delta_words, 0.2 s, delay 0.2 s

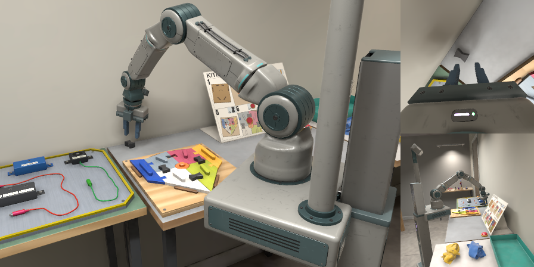R -272 501 1279, -13 98 16, 94 17 -29, 36. Base. Camera 569, -1 37 93, 100 1 0

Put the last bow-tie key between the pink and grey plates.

R left 9 down 10 away 15 tipaway 11 ccw 35 tipright 3 B500500500
